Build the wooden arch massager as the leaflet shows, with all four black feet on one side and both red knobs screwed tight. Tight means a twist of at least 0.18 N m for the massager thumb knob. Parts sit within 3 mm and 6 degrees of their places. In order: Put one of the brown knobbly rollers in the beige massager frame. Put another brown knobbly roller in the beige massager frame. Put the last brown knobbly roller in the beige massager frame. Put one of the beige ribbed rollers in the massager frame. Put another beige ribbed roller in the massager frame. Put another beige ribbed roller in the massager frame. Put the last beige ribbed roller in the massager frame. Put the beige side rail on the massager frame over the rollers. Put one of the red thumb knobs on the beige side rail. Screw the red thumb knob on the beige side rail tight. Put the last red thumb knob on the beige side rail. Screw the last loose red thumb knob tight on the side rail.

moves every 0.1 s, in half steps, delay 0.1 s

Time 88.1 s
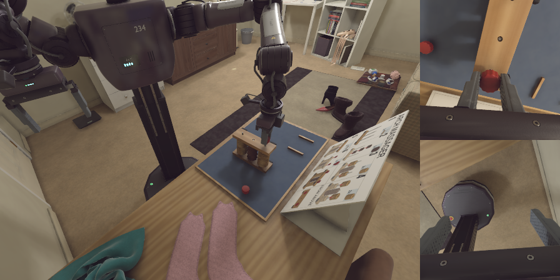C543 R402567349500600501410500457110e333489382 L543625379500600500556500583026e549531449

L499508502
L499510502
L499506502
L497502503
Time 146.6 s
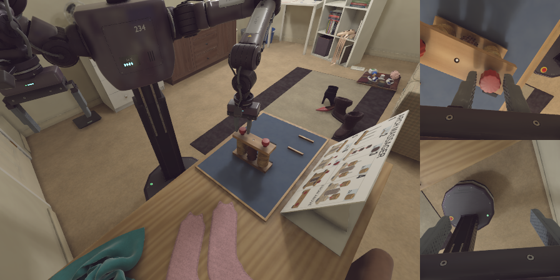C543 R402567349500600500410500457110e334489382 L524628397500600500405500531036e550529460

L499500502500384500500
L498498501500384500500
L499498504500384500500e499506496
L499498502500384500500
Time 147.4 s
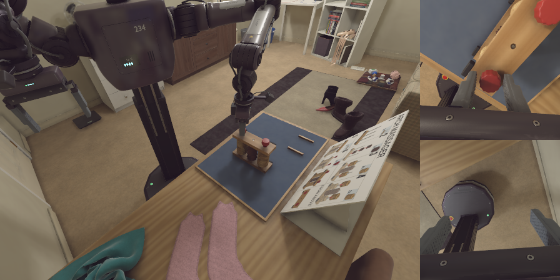C543 R402567349500600501410500457110e334489382 L524628398500600500500500400036e551534461

L498498501500386500500
L498498501500384500500e500504494
L499498502500384500500
L499498502500384500500
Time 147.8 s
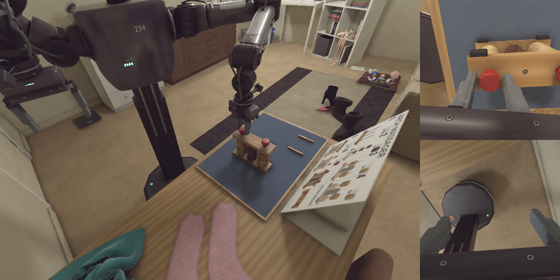C543 R402567349500600500410500457110e334488382 L524627398500600500577500436036e551535462

L499500502500384500500
L500498500500384500500e501502498
L499498502500384500500
L498498501500384500500
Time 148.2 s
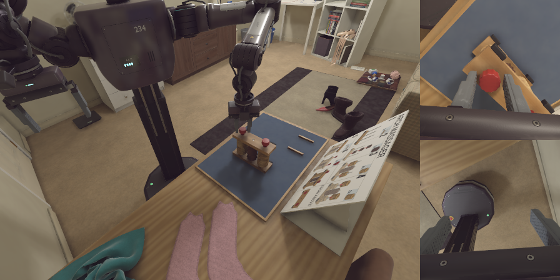C543 R402567349500600501410500457110e334489382 L524627397500600500600500508036e551536462

L497500503500384500500
L499498502500410500500e499498496
L500498500500456500500
hold
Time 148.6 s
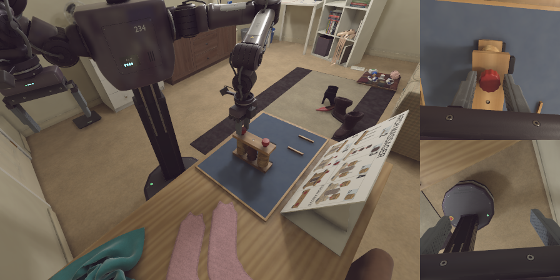C543 R402567349500600500410500457110e334488382 L524627397500600500568500573036e551537462

hold
hold
L499498504498500499464
hold
hold
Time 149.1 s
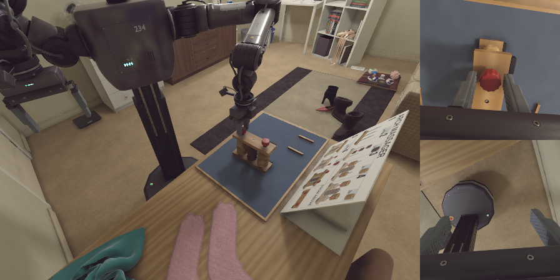C543 R402567349500600501410500457110e334488382 L524627398500600500568500574036e551537462

hold
hold
hold
L498500501500528500500
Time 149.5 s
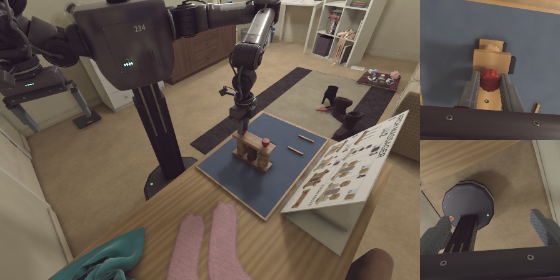C543 R402567349500600501410500457110e334488382 L524627398500600500568500574026e551537463

L498500501500574500500
L498500501500604500500
L499500502500614500500
L499500502500616500500e498492493
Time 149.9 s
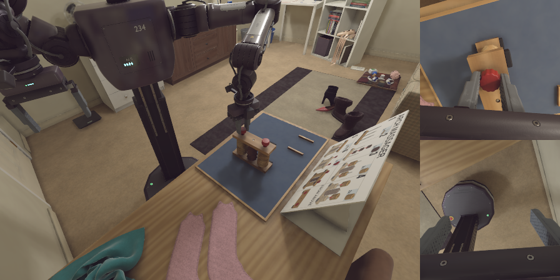C543 R402567349500600501410500457110e334488382 L524627398500600499597500524026e551537463

L499500502501616498500
L499500502501616498500
L499500502501616498500e497490487
L499500502501616498500
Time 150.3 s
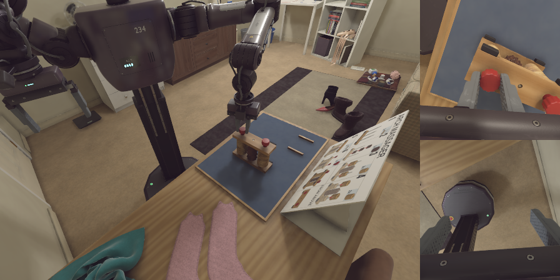C543 R402567349500600500410500457110e334489382 L524627398500600500586500450026e551536462

L499500502500616500500
L499500502500616500500e499492496
L499500502500616500500
L499500502500616500500
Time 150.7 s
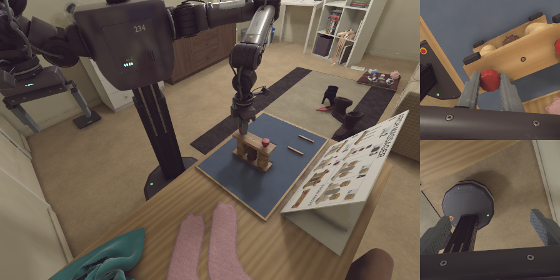C543 R402567349500600501410500457110e334489382 L524628398500600500516500401026e551534462

L499500502500618500500e498490491
L500500500500618500500
L500500500500616500500
L500500500500614500500
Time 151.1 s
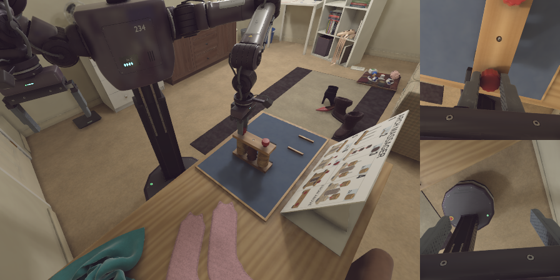C543 R402567349500600500410500457110e334489382 L524628398500600500425500434026e551532461

L500502500500616500500e497488489
L499502502500616500500
L499502502500616500500
L499502502500616500500
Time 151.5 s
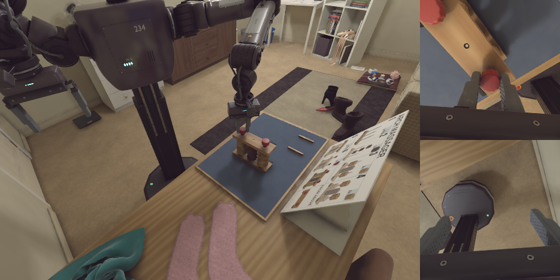C543 R401567349500600501410500457110e334488382 L524628398500600500401500515026e550530460

L498502501500616500500e498488493
L498502501500616500500
L498502501500616500500
L498502501500616500500e498486493
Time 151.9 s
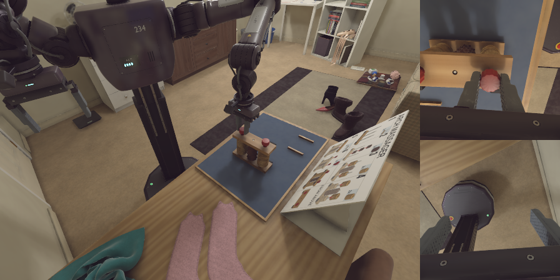C543 R402567349500600501410500457110e334489382 L524628398500600500449500586026e550528460

L498502501500616500500
L498502501500590500500
L498502501500542500500
L498502501500510500500
